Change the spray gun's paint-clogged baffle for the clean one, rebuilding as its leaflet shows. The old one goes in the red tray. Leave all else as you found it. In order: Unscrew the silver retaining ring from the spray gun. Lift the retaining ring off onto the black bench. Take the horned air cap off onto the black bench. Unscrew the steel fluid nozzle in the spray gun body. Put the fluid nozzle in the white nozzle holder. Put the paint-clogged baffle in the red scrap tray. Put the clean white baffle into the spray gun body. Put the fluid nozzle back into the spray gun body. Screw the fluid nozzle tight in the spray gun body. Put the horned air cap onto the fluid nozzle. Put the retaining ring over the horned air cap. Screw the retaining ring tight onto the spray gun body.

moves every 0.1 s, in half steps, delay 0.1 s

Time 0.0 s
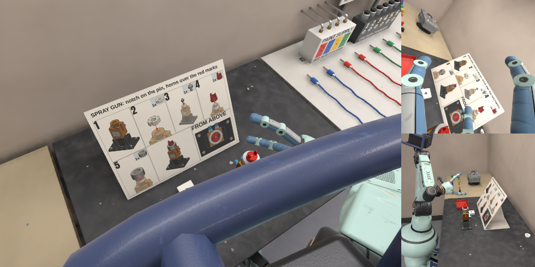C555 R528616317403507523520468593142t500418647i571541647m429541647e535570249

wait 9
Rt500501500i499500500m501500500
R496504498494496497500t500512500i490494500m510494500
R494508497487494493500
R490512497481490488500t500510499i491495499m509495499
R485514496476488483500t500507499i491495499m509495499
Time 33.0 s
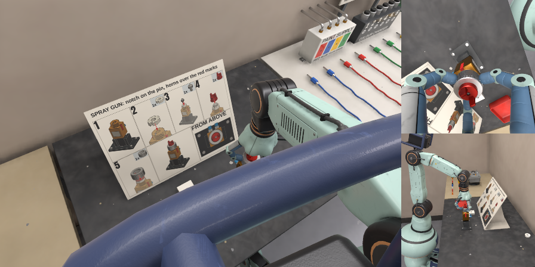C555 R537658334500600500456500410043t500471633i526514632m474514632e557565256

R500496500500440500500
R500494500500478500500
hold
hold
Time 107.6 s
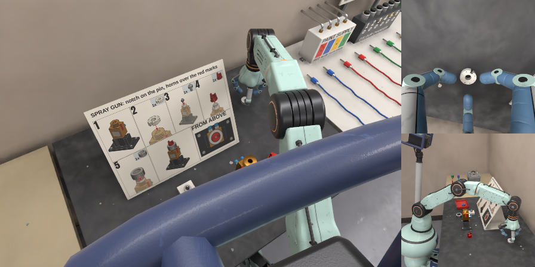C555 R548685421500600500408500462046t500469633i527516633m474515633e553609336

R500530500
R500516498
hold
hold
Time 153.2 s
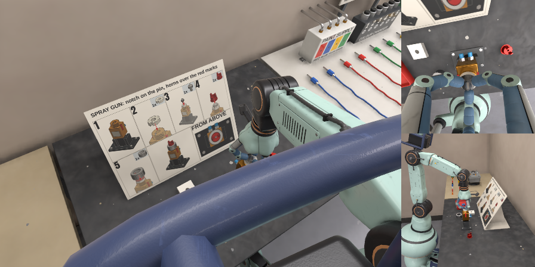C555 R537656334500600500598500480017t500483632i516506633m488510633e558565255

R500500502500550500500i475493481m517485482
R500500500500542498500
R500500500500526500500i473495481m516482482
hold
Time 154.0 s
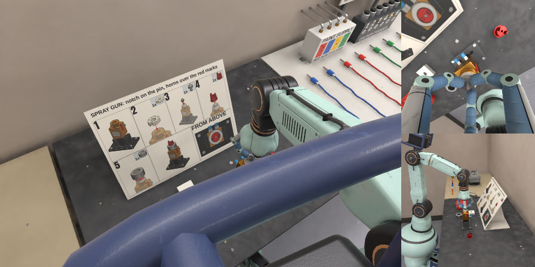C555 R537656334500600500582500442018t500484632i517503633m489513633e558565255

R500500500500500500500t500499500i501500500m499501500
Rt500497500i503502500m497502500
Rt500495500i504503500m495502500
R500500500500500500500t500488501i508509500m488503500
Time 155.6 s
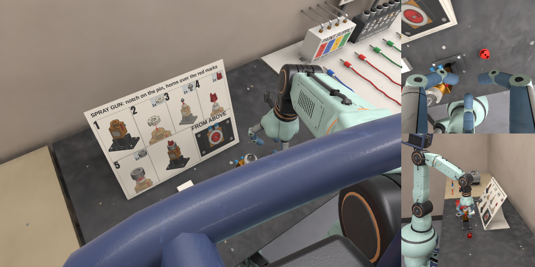C555 R554659347499600499597501477039t500473633i524513633m477514633e553566266

R535556528502468498500
R533560526502470500500
R529560523500474500500
R522554516500478500500
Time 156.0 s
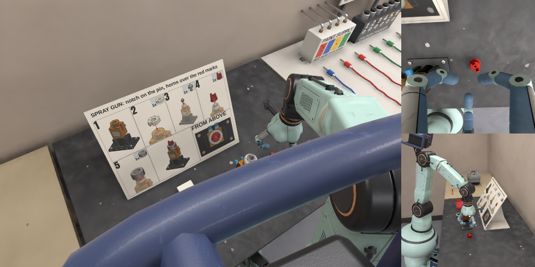C555 R562672353500600500600500501039t500473633i524513633m477514633e553568278

R513544509502482500500
R506526501
R500508500
hold
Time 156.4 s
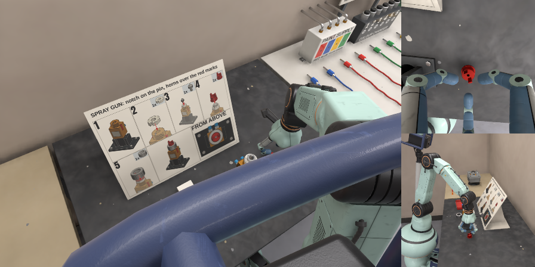C555 R565681355500600500599500514039t500473633i524513633m477514633e554570285

hold
R500512500t500498500i502502500m497501500
R500524500
R500534500t500498500
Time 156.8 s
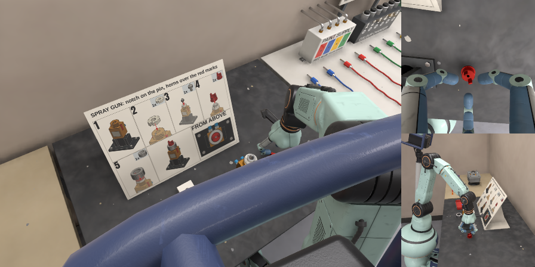C555 R565683356500600500599500514040t500472633i524514633m476514633e554570286

R500538500
R500534500
R500524500
R500512500
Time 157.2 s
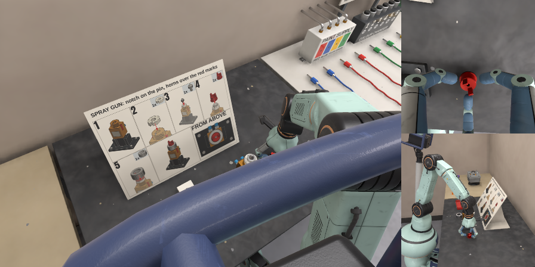C555 R565690356500600500599500514044t500470633i526515633m474515633e555572291

hold
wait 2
Rt500506500i495497500m505497500
hold
Rt500505500i495497500m505497500
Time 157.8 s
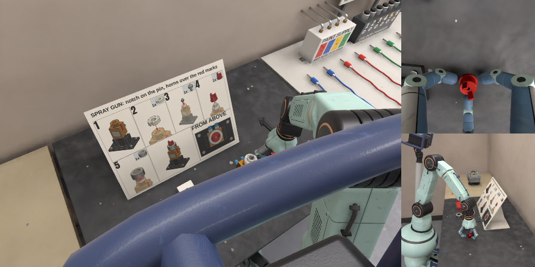C555 R565692356500600500599500514042t500472633i525514633m475514633e555572291

Rt500503500i495497500m505497500
Rt500503500i495497500m505497500
Rt500503500i495497500m505497500
Rt500503500i499499499m501500499
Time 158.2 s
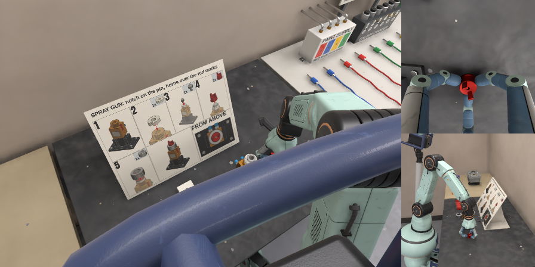C555 R565692356500600500599500514028t500478633i518511633m481511633e555572291

Rt500501498i495497496m504498497
Rt500506495i488493492m511494492
Rt500511493i483490488m517490488
R500494500t500512493i483491488m517490488
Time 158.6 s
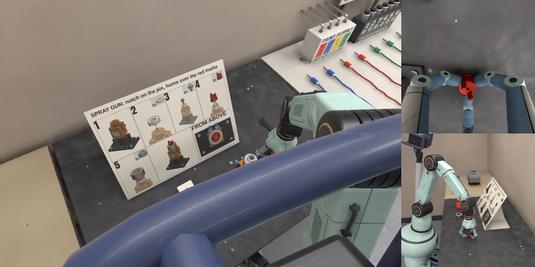C555 R565692356500600500599500514025t500478632i517510633m482510632e555572291

R500484500
R500460498500490500500
R498432496500476500500
R491410493500464500500
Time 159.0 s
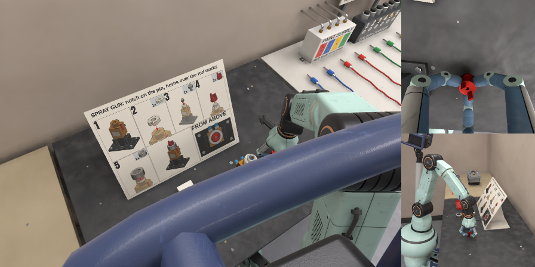C555 R565689356500600500599500515023t500479632i517508632m484510632e555571288

R485404490500454500500
R476408485498450500500
R467410478498448498500
R458414469498444500500
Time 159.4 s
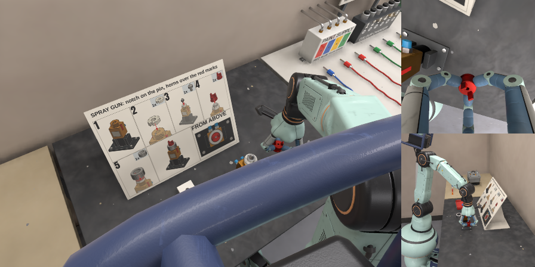C555 R562667353500600501588500547023t500479632i517508632m484510632e553567275

R449424460498444500500
R440438455498446500500
R432450450498448500500
R432470448498454502500
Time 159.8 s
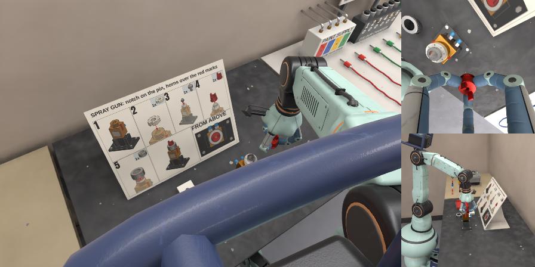C555 R553652346501600500565499576023t500479632i517508632m484510632e554566261

R438494453498464502500
R456504467498476502500
R480504484i482493488m515489489
R494502497
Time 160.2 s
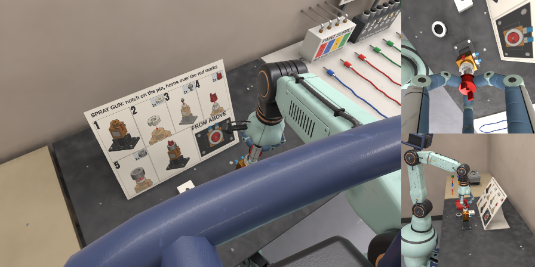C555 R538647335500600500536500593023t500479632i517508632m484510632e558565253

hold
hold
hold
R500506502500508500500
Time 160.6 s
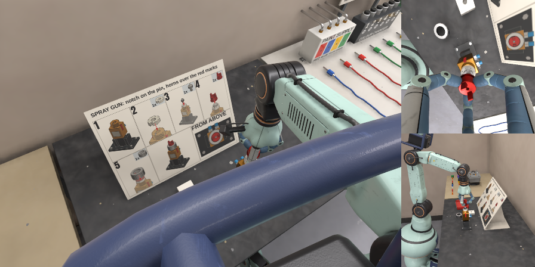C555 R537647334500600500536500593023t500479632i517509632m483509632e558565253

R500516502500514500500
R500526502500510500500
R500534500
R500530500
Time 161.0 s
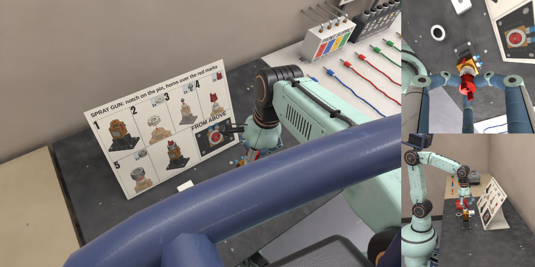C555 R538650334500600500542500591023t500479632i517509632m483509632e558565254

R500520500
R500510500
hold
hold
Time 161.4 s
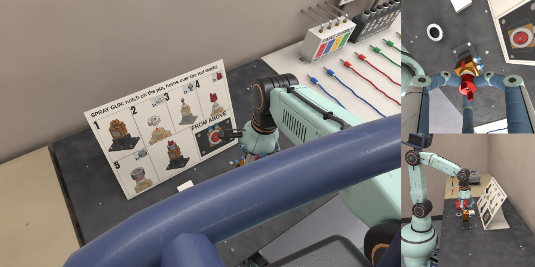C555 R538655335500600500542500591023t500479632i517509632m483509632e558565255

Rt500509495i486494492m512491492
Rt500503499i495498498m504497498
Rt500499500i501500500m499500500
R500502500500498500500t500497500i503501500m497502500
Rt500495500i504502500m496503500
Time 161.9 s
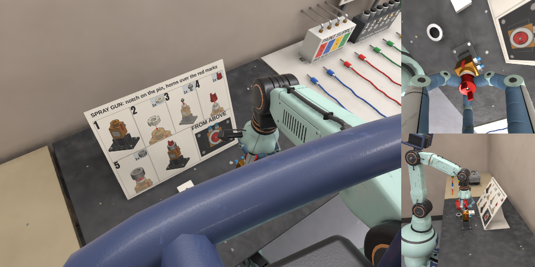C555 R538655335500600500542500591026t500478632i518509633m482510632e558565255

R500496500t500490502i509506500m491505500
R500468500t500494500m493504500
R495442494500496500500t500497500i505503500
R474444467500478500500i501501500m499501500
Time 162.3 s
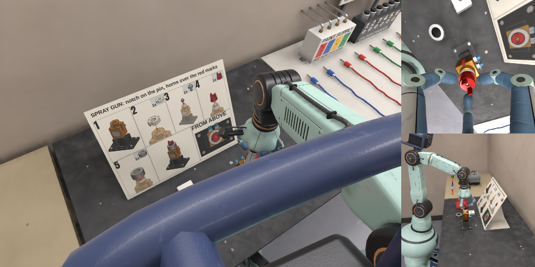C555 R537651334500600500541500591044t500470633i526515633m474514632e558565254

R450464435500458500500
R440500418500446500500
R440536420500442500500
R448566432498436500500
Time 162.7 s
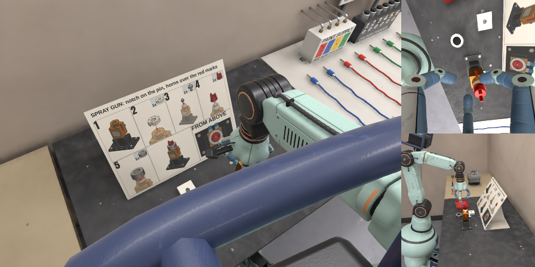C555 R527646321500600501510499600045t500470632i526515633m474515632e566565246

R455588441498434500500
R467600456498436502500
R476608469498440502500
R486604482498448502500
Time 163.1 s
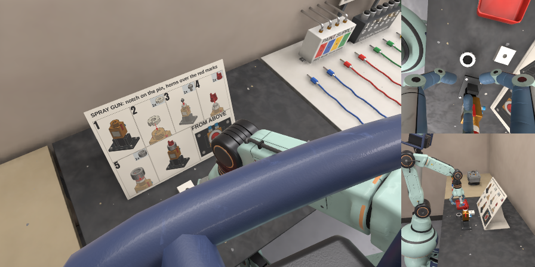C555 R518666309500600501462500593045t500470632i526515633m474515632e572565251

R495590489498460502500
R499552494500478502500
R500518498
hold
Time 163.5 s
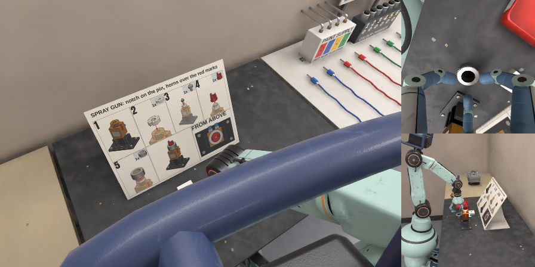C555 R517681307500600500441500581045t500470632i526515633m474515632e566565259

hold
R500512500t500495505i508505508m492504508
R500526500t500492508
R500534500
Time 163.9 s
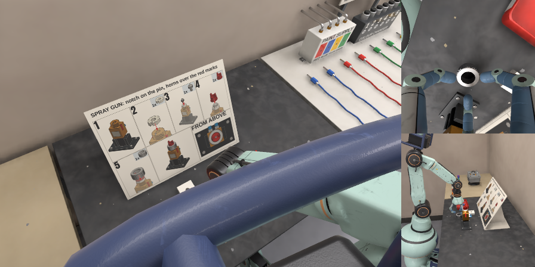C555 R517683307500600500441500581053t500467636i530518637m470517637e565565260

R502536500i502501502
R502530500t500499501
R500522500
R500512500
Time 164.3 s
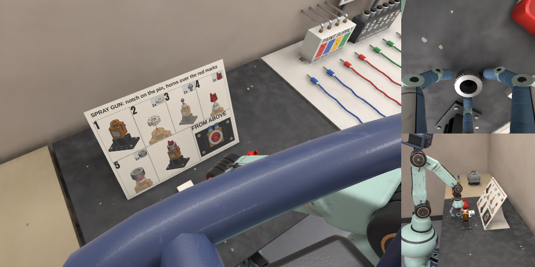C555 R517690307500600500441500581062t500462641i534520641m466519640e561565264

hold
hold
hold
Rt500504496i495497494m505498494
Rt500505494
